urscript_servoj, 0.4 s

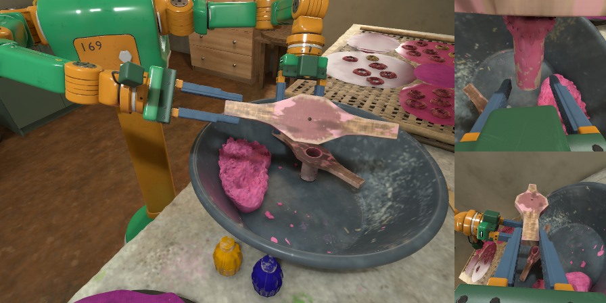R joints 96 -2 -104 60 -4 21 -25, 440 232 309, 14 96 -25, 57 -29 -77, 25. L joints 68 84 -51 90 97 -78 -6, 413 364 229, 45 -19 -87, -21 -97 10, 60. Torso joints 738. Camera 825 144 537, -76 15 -63, 21 98 -2
servoj([1.6796, -0.0368, -1.8116, 1.0517, -0.0785, 0.3688, -0.4359]) # right
rq_move(175) # right
servoj([1.1786, 1.4687, -0.8921, 1.5648, 1.6863, -1.3677, -0.1083]) # left
rq_move(65) # left
set_torso([0.738])

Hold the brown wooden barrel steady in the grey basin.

servoj([1.6831, -0.1037, -1.8235, 1.1985, -0.2116, 0.1524, -0.5893]) # right
rq_move(254) # right
servoj([1.0584, 1.6574, -0.9762, 1.7399, 1.6817, -1.2562, 0.1070]) # left
rq_move(74) # left
